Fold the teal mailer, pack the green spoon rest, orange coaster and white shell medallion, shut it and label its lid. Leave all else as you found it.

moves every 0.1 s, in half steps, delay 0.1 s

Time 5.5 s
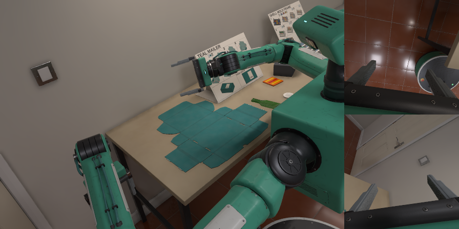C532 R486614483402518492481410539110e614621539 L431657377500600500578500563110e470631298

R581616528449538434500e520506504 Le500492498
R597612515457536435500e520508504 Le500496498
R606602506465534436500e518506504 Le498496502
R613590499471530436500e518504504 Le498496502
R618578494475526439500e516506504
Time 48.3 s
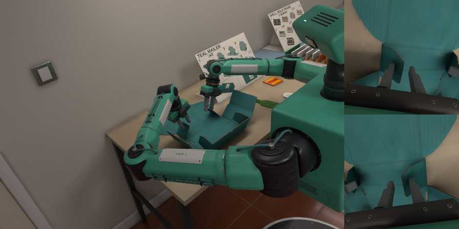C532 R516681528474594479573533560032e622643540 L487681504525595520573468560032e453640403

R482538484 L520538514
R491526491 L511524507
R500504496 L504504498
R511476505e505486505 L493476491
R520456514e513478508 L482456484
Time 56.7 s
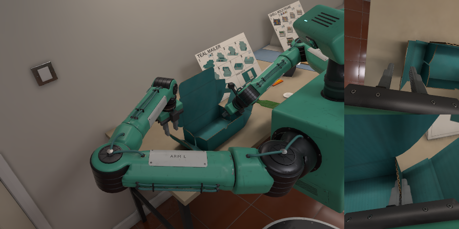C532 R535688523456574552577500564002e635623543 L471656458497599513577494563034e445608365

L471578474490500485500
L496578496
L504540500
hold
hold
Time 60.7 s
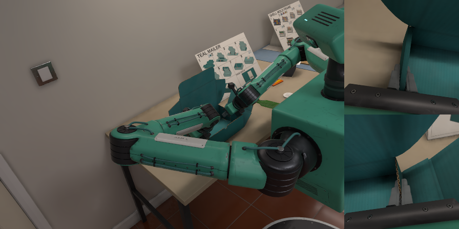C532 R535688523456573552577500564002e635622543 L494687478468586539577500564009e449614393

hold
hold
hold
hold
hold
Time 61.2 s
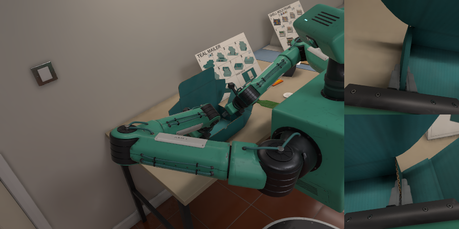C532 R535688523456573552577500564002e635622543 L494687478468586539577500564008e449614393

R502504500
R502498500
R504486498498500498522
R518464486480500484500
R532438471462500467527
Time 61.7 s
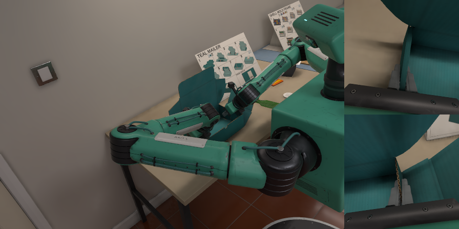C532 R536686523458575551577500564014e635622543 L494687478468587539577500564008e449614393

R533410474452502460500
R530390485454500464500
R545394509469500476500e541446491
R568414536483500488500
R586442556485500492500
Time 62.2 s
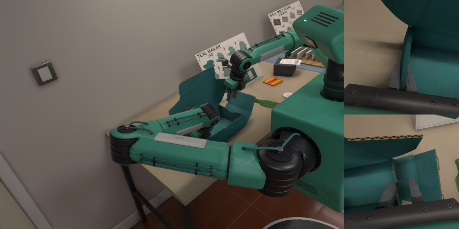C532 R547662522482596521577500564030e642606541 L494687478468586539577500563008e449614394

R595466567479498491503
R594496573469498490500
R587522569465498488507e574528488
R555562545475498491500
R522588517487500494500
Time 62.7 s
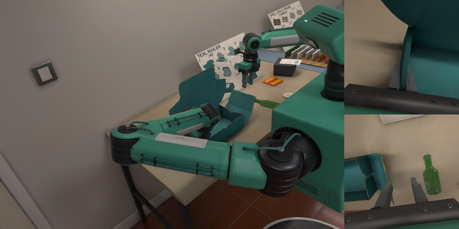C532 R570660540490599497577510564040e667610539 L494687478468586539577500564008e449614393

R504566500
R500522498
hold
hold
hold
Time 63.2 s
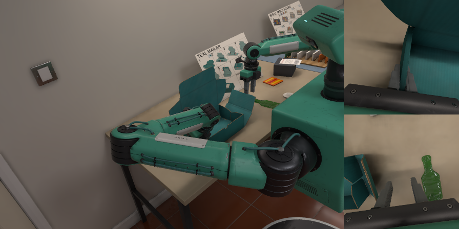C532 R571671541492599493577510563040e669615539 L494687478468586539577500563008e449614393

hold
R498498498
hold
R498498498
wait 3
R469510476486500518500
R437520454470498537514
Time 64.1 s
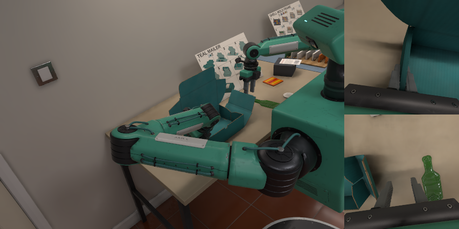C532 R571671541492599494577510563040e668615539 L494687478468586539577500563008e449614393

R435522450465500542500
R447518456467500540507e514540498
R453512458469500541500e515536496
R456502463472500537500
R458498463477500527500
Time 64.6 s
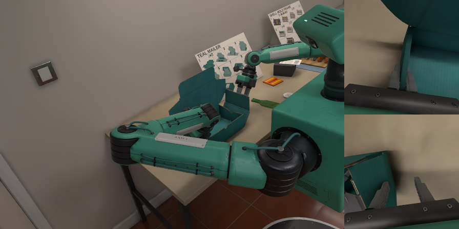C532 R556676530459585467565553554055e671625539 L494687478468586539577500564008e449614393

R456492463484500518500
R458490463
R462488465502500500500
R467492470507500493500
R471496474512500487497
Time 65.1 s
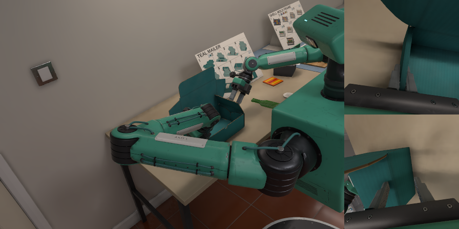C532 R545675521448574457557567547055e666630540 L494687478468586539577500564008e449614393

R475502477522504484500e448464510 Le502502504
R480510480532510482495
R486514484542512483500
R493516491548514483503
R496520496550512486500
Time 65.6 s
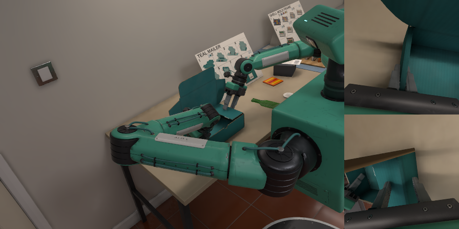C532 R539676516458588479568546557047e654620542 L494687478468586539577500564008e449614393

R498524498552510488500
R502528500550508490500
R506532503547506493489e438482497
R509534505543504495500
R511534507535502496477
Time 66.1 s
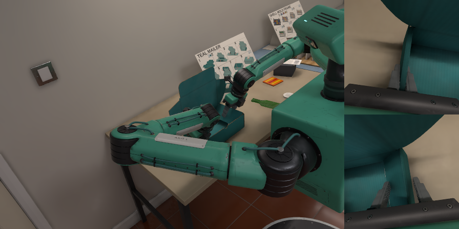C532 R539683515466591524576512564050e639612542 L494687478468586539577500564008e449614393

R513524510518502498500
R513510510506500499464
R511502505502500500500
hold
hold
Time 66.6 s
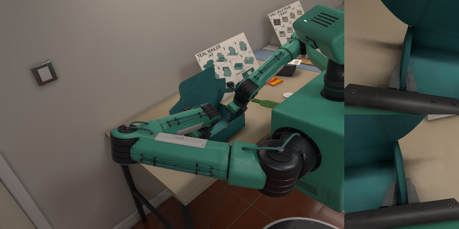C532 R541688517467586538577501564016e635614542 L494687479468586539577500563008e449614394

R504496502500500498492
R504498502500500498492
R502496500500500500495
R502498500500500500495
hold
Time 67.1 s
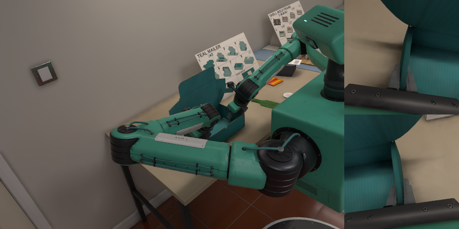C532 R541688517468587539577500564009e635614542 L494687478468587539577500563008e449614394

hold
hold
hold
hold
hold
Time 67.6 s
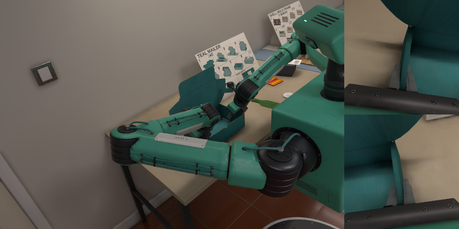C532 R541688518468587539577499564008e635613542 L494687478468587539577500563008e449614394

R496500504507500509509 L491504505507500507509
R493506509513500514500 L487510511515500514500
R493516511515500512509 L487520511513500512509
R490526513513498512500 L487530511509500509500
R493536511509498509500e490524499 L487540511507500507500
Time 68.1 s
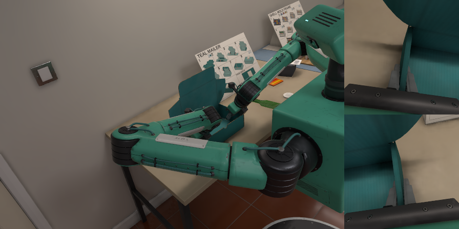C532 R540688518465583543577500563009e634615542 L493687479464582544577500563009e449615394

R493542509 L489546509
R493544509 L489546509
L487544509505500507509
R493542509507498505500
hold
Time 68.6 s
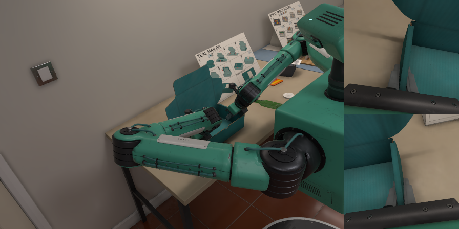C532 R540689519464582544578500563010e634615542 L493688479464583544577500563010e449617394

hold
hold
L487540511
hold
R493534509507498507490 L487534511509500507490
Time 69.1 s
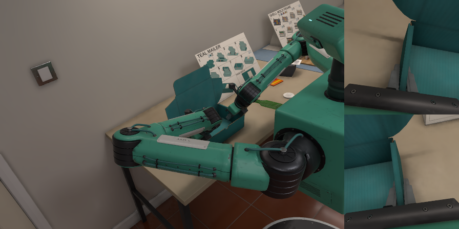C532 R540689518464582544578500563009e634615542 L493688479464583544577500563010e449617394

R493512509 L487512511e504506504
R492496519 L484496520e503492506
R483492546 L478494548
R482494564 L478496564505498507500
R484498571 L482498570
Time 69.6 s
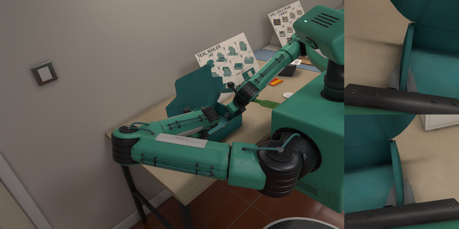C532 R538688523463581546578500563009e635615543 L491688484463581546578500563009e449615396

R483498573e514498500 L479500574e517502544
R481498572e510496499 L477500574e519502546
R482498564e506500501 L480500564e519504543
R492500535 L488500535
R499500510 L495500509
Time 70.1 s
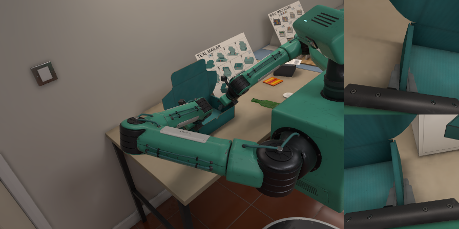C532 R533688542462580546577500563009e639614543 L486687503462580546578500563009e454616406

hold
R500500498
hold
hold
R505486493496498498526 L503488492496498498526
R519446474484498486500 L517448476483498488500
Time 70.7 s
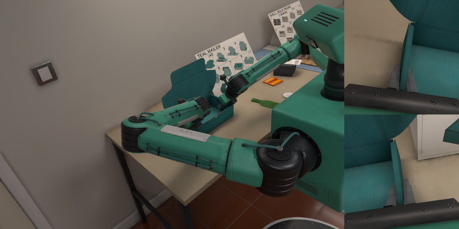C532 R533688544462580546577500563009e639614543 L486687505463581546578500563009e454616407

R539410460470498478500 L525410457470498478500
R559406459467498476500 L519398440465500472500e498442470
R578430471469496474531e552462490 L498408429463500470500e491454457
R600470491474492479500e576486491 L465430419465500472500e481476437
R623504516482492480507 L430450407467500476505e475492423
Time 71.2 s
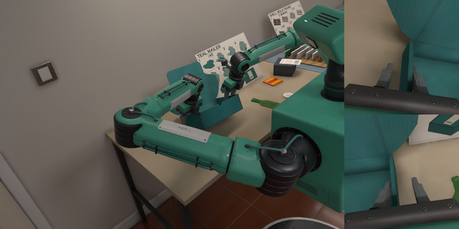C532 R545668534477595523575502566046e647603541 L490666492483596522578500563041e453604401

R500500500500500500500 L500498500500500500500
L504494500
R502496496
hold
hold
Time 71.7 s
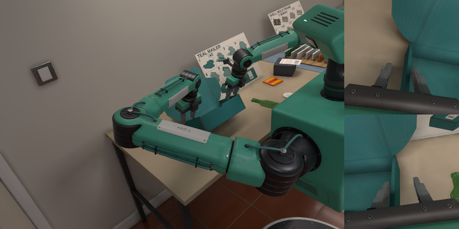C532 R547668533476595519574505567051e651603540 L490665491485597520578500562044e453603400

hold
L502504500
L513516506498504498500
L523534511494506497500
L521550509491504495500
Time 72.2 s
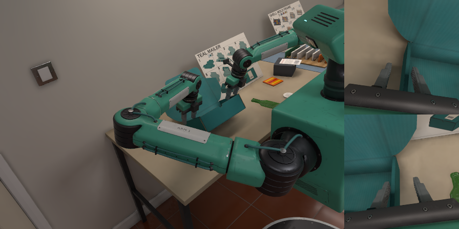C532 R547668533477595520574504567051e650603540 L492667492487597519579499561044e453604400

L516556502491502493500e507526527
R500498498 L506538497495500495500
L502512496
hold
L502498498500500500460
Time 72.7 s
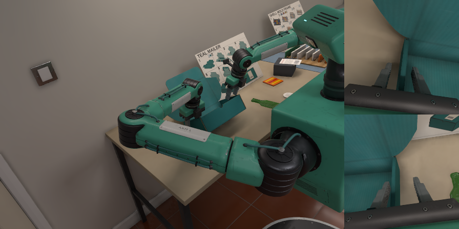C532 R547668533477595520574504567051e650603540 L494677493490599514580500560044e454609405

L500498498500500500460
L500498498500500500469
hold
R500500496500502498500
R491508489497510490500
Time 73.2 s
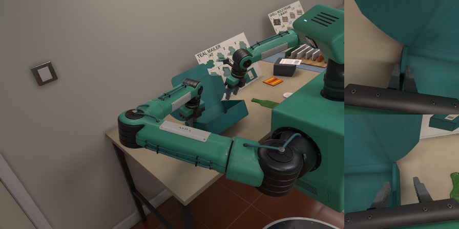C532 R547668533477595520574504567051e650603540 L494677493490599514580500560009e454609405

R484518484492516481500
R484540482490512483500
R493552487489506489500e463518504
R501536492
hold
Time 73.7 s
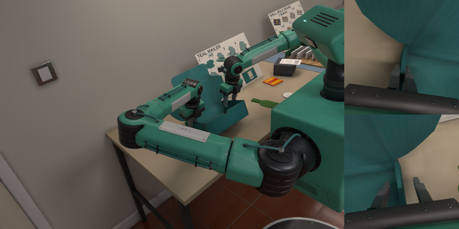C532 R544677530490599514580499560051e639604541 L494677493490599514580500560009e454609405

R502500496
hold
R500498500500500500460
R500498500500500500460
R500498498500500500460
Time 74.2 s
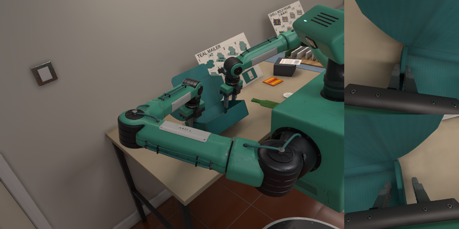C532 R544677530490599514580499560034e639604541 L494677493490599514580500560009e454609405

R502498498500500500477
hold
hold
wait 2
R495502509509498505500 L491502507509500507500
R485504522519498512500 L484504516518498514500
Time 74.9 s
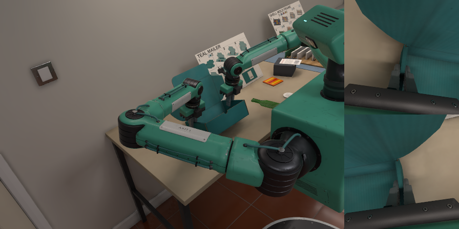C532 R544677530490599514580500560008e639604541 L494677493490599514580500560009e454609406

R476506533524498517500 L477506527524498519500
R471508541526498519500 L470508535526498521500
R469508545524496519500e494508501 L467508538524498519500
R469508545522496517500 L470508537522498517500
R471506539517496512500 L472506533516498514500
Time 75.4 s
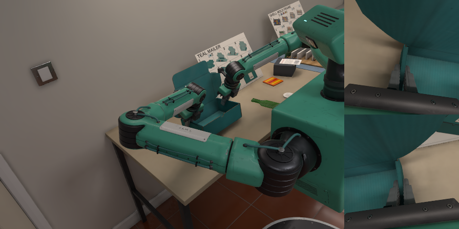C532 R537679539475591532579500562008e639606541 L488679501475591532579500562009e454610406

R478504532511498507500 L477504525511498509500e503504508
R488500517 L486502515
R497498506502500500500 L494500503
hold
hold
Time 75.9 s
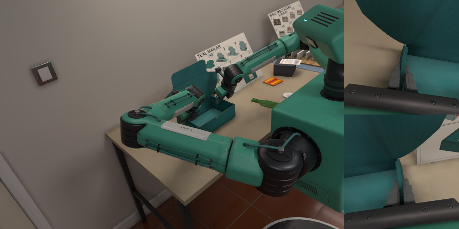C532 R532680545468586539578500563008e637608542 L484680507469586539578500563009e455611407

R502498500500500500526 L498500498500500502526
hold
hold
hold
hold
hold
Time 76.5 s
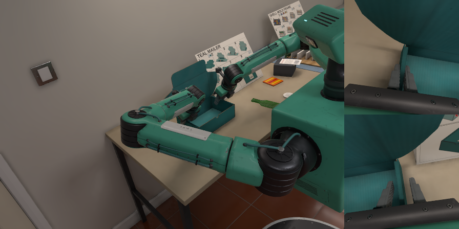C532 R532681546468586539578500563034e638608542 L483680507468586539578500563009e455611408

hold
L502496498
R510474485496500496500 L512474487496500496500
R528432465487500488500 L526436467487500488500
R550412453480498482500e527450489 L526412451480500484500
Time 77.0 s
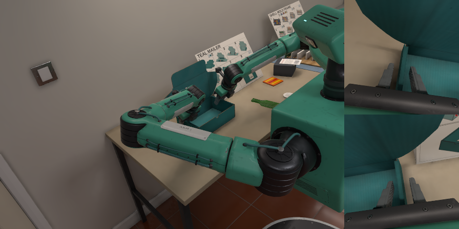C532 R533679545469587538578500563034e638607541 L484678506469587538578500563035e455610407

R571428460478498479500 L511414443474500479500e496458469
R591462478478496481506 L475436441471500476503e490474463
R609500499480492484500 L435460440469500476500e481496452
R620522510484490484511 L408480439469500476508e480510449
R623528512484490484500 L402484440469500474500e485512460
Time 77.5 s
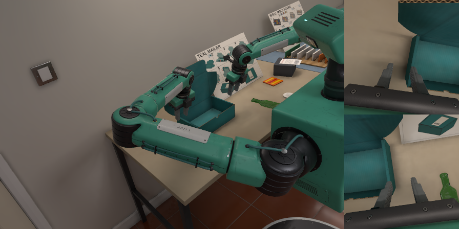C532 R553665538482596521575499566040e654600539 L481660492487598517578500563038e452602397

R623528512484490484511 L425486451476500479506
R625528513484490484500 L465492476
R625528513486490484522 L493498493496500500500
R625528513486490484500
R598522509487492486500
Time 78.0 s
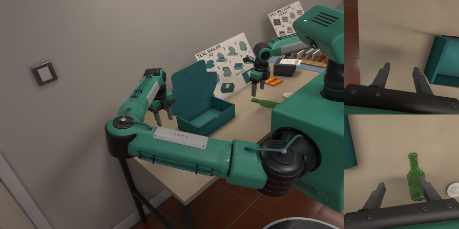C532 R585673542495600506568499573084e681609533 L466658482501600500578499563050e450604390

R548510504
hold
hold
hold
hold
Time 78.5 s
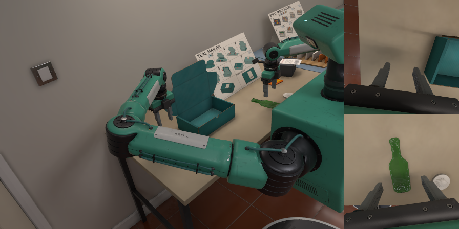C532 R598676543500600500566500575085e690613530 L466658482500600500578500563050e450604391

hold
R502498498
R504498498
hold
hold
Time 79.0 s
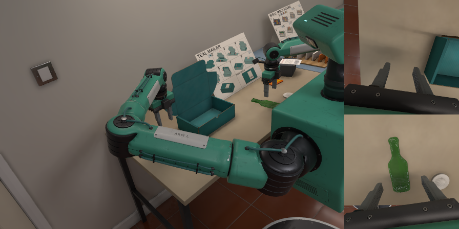C532 R599676543500600500566499575085e690613529 L466658482500600500578500563050e450604391

hold
R496544496500504500500e489502507
R495586491500506500500e487514511
R499586494500504500500e485518510
R500558496500502500500e491512507
R500528498
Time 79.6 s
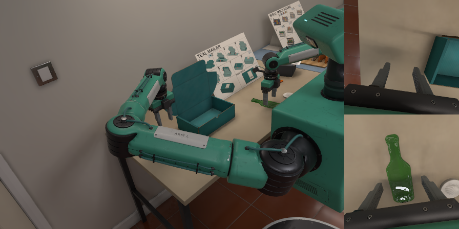C532 R598689543501600500568499574085e688616531 L466658483500600500578500563050e450604391

R500508498500500500460
R500498498500500500460
R500498498500500500468
hold
R500492498
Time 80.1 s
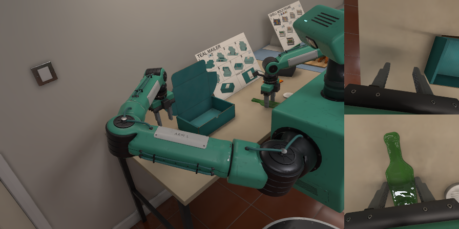C532 R598693542501600500568500573057e688616531 L466658482500600500578500563050e450604391

R500462498
R500426498
R496396496500498500500
R489386493500492500500e494466499
R457408485500472500500e458460515
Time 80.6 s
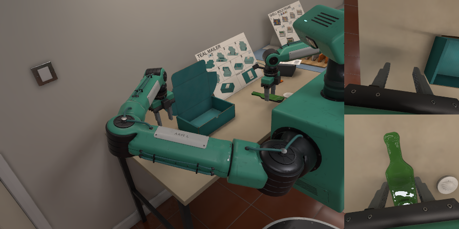C532 R598680542500600500568500574057e689614530 L466658482500600500578500563050e450604391

R426442475500450500500e428460528
R407474471500436498500e407470535
R405492471500432500500e402478533 L498498498
R405500469500432500500e400482529
R405500469502434502500e401486523
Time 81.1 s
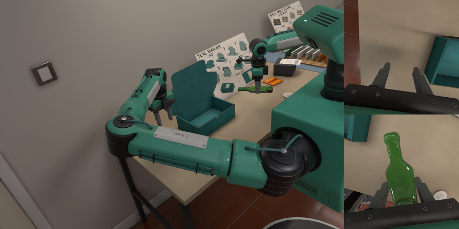C532 R579666537501600500528500596057e672605536 L465658483500600500578500563050e450604391

R405502469500434502500e397492518
R405502471500434502500e398494512
R405502469500432500500
R407500469502432500500
R407500471500434502500
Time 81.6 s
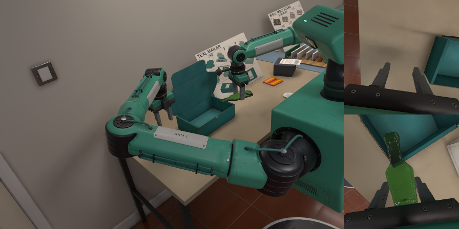C532 R553668529501600500466500594057e645602540 L465658482500600500578500563050e450604391

R407502471500434502500e404508495
R407500471500434500500e401506488
R413500472502438500500e409508485
R446500482502462502500e445508490
R483498494500486502500e480504496
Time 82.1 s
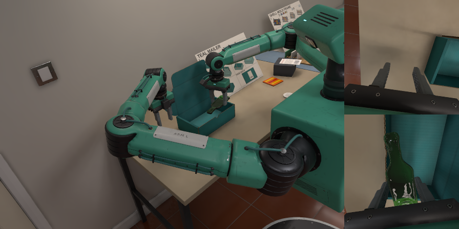C532 R528669521501600500418501557057e618604538 L465658482500600500578500563050e450604391

hold
hold
R504498500
hold
hold
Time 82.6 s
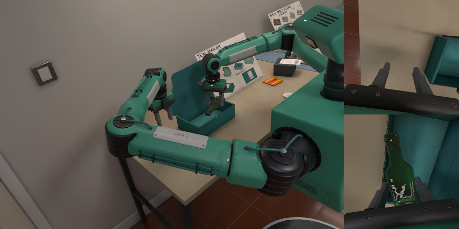C532 R525669521500600500414500552057e616604538 L465658482500600500578500563050e450604390

R504498500
hold
hold
hold
R498528504
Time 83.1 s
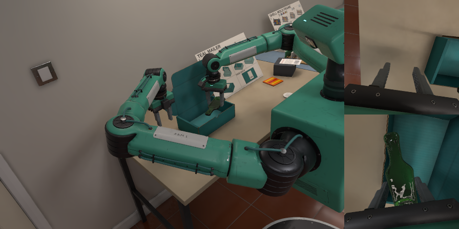C532 R526669521500600500414500552057e617604538 L465658482500600500578500563050e450604390

R493560507
R493574509
R493570509e482532500
R498556504e488528501
R500540500e490526501
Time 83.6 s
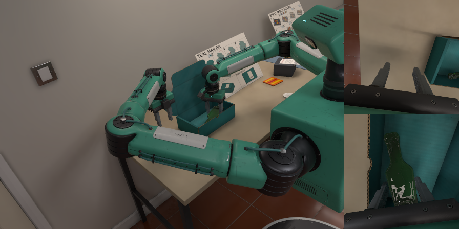C532 R524685523501600500414501552057e614611538 L465658482500600500578500563050e450604390

R502534500e494522501
R502530500e490516499
R500518498e494514499
R500504498502500500510e498508500
R502500498500500500506e498504500
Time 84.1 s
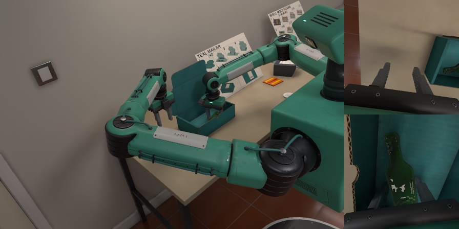C532 R523693523500600500414500552057e613616539 L465658482500600500578500563050e450604390

R502500498500500500500
hold
R502492498
R502464498
R504432496
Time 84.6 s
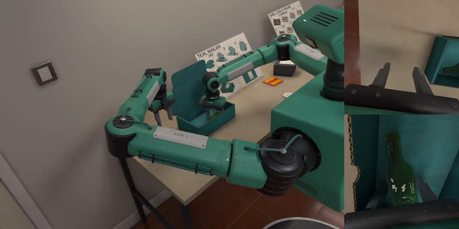C532 R524692523501600500414500552063e613616539 L465658482500600500578500563050e450604390

R507402491e512454497
R518392488500502500500e519446496
R543414511500518502500e546458503
R570448538500536502504e575478511
R585480562500548504500e593492513
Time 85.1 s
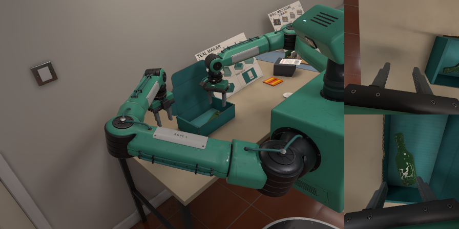C532 R530669524499600501420499559063e620605539 L465658482500600500578500563050e450604390

R592500573500554504508
R594506577500556504500
R594506575500556504505
R594506575500556504500e593514497
R594508575502556504505e592508491
